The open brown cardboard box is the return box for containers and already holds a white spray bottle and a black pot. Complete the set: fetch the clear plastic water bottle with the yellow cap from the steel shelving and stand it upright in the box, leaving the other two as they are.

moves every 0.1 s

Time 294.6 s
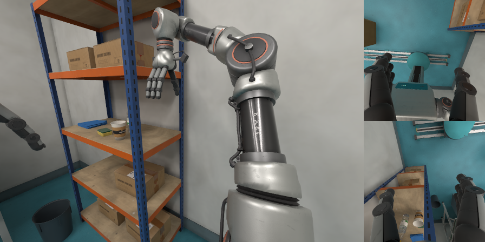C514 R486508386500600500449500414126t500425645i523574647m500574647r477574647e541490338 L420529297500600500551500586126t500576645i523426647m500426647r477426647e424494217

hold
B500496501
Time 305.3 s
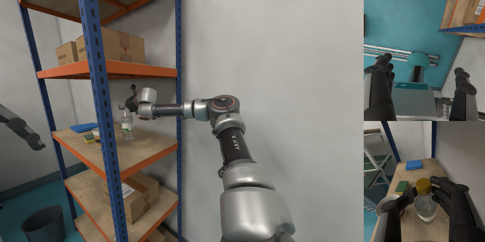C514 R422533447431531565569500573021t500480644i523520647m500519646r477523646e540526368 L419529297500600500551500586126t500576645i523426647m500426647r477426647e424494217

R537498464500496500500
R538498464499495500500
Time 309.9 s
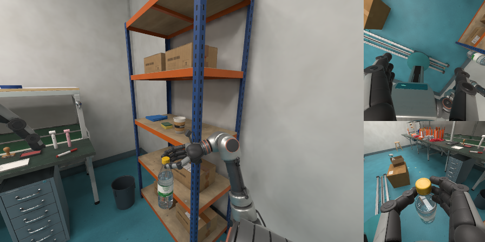C514 R487576373407531480479500598021t500480644i523519646m500519646r477522646e561631345 L419529297500600500551500586126t500576645i523426647m500426647r477426647e424494217

B522561533
B525563534
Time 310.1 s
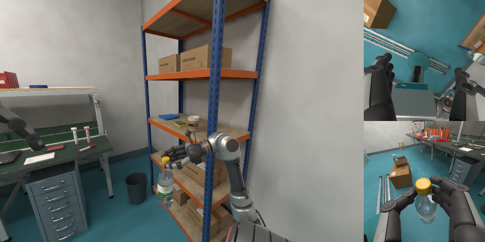C514 R487576373407531480479500598021t500480644i523519646m500519646r477522646e561631345 L419529297500600500551500586126t500576645i523426647m500426647r477426647e424494216

B527564534
B529564535
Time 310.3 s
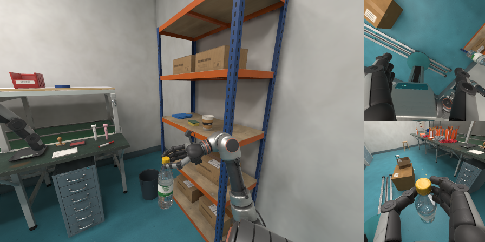C514 R487576373407531480479500598021t500480644i523519646m500519646r477522646e556631343 L419529297500600500551500586126t500576645i523426647m500426647r477426647e421494213

B532564535
B534564536
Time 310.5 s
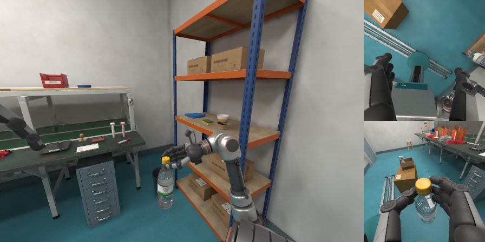C514 R487576373407531480479500598021t500480644i523519646m500519646r477522646e561631345 L419529297500600500551500586126t500576645i523426647m500426647r477426647e424494217

B535563536
B537563536
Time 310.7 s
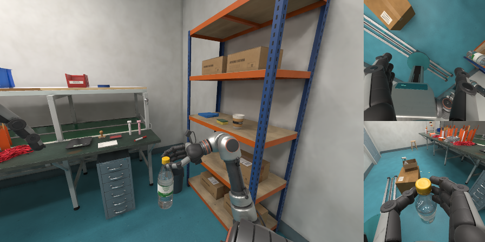C514 R487576373407531480479500598021t500480644i523519646m500519646r477522646e561631345 L420529297500600500551500586126t500576645i523426647m500426647r477426647e424494216

B540562536
B541560536
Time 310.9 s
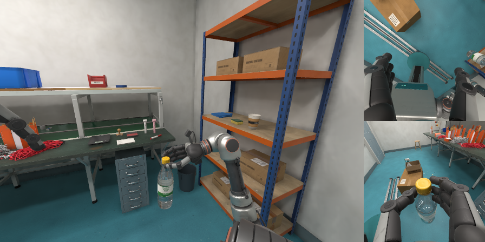C514 R487575373407531480479500598021t500480644i523519646m500519646r477522646e561631345 L419529297500600500551500586126t500576645i523426647m500426647r477426647e424494217

B542558536
B543556536
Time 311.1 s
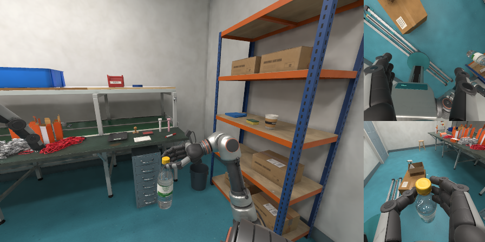C514 R487576373407531480479500598021t500480644i523519646m500519646r477522646e561631345 L419529297500600500551500586126t500576645i523426647m500426647r477426647e424494217

Rt500514495r500495499 B544555535
B545552534
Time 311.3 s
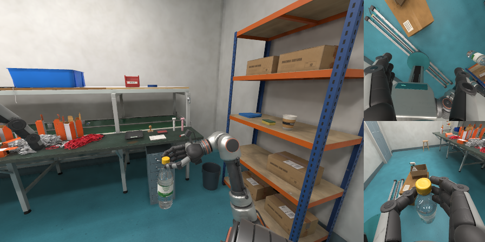C514 R487576373407531480479500598021t500480644i523519646m500519646r477522646e561631345 L419529297500600500551500586126t500576645i523426647m500426647r477426647e424494217

B545549533
B545547533
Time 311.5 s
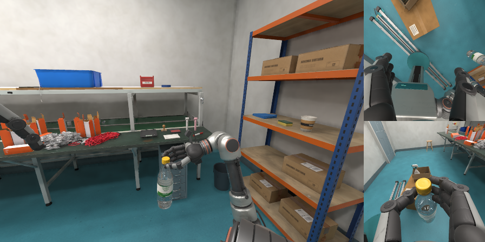C514 R487576373407531480479500598021t500480644i523519646m500519646r477523646e556631345 L420529297500600500551500586126t500576645i523426647m500426647r477426647e421494215

B544544532
B543541531
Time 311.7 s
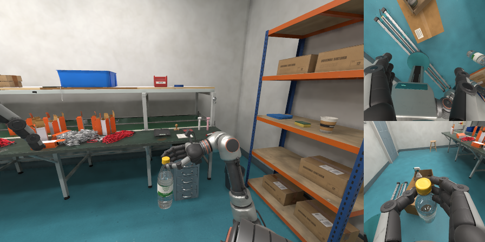C514 R487576373407531480479500598021t500480644i523519646m500519646r477523646e561631345 L420529297500600500551500586126t500576645i523426647m500426647r477426647e424494216

B543538530
B542535528
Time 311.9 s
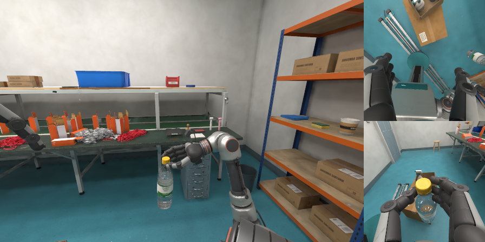C514 R487575373407531480479500598021t500480644i523519646m500519646r477523646e561631345 L419529297500600500551500586126t500576645i523426647m500426647r477426647e424494217

B540533527
B538530526
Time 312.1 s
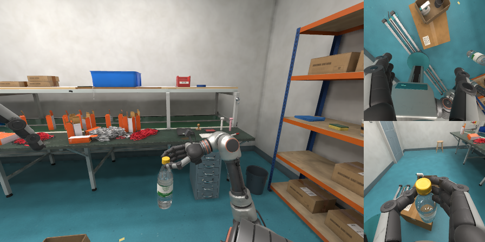C514 R487576373407531480479500598021t500480644i523519646m500519646r477523646e561631344 L420529297500600500551500586126t500576645i523426647m500426647r477426647e424494216

B536527524
B534524522
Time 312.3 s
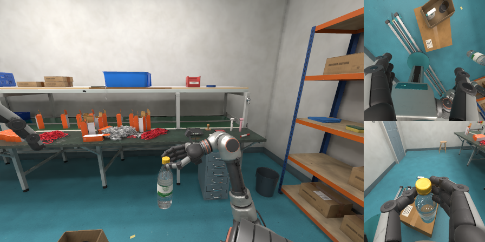C514 R487576373407531480479500598021t500480644i523519646m500519646r477523646e558631345 L420529297500600500551500586126t500576645i523426647m500426647r477426647e422494216

B532522521
B529520519
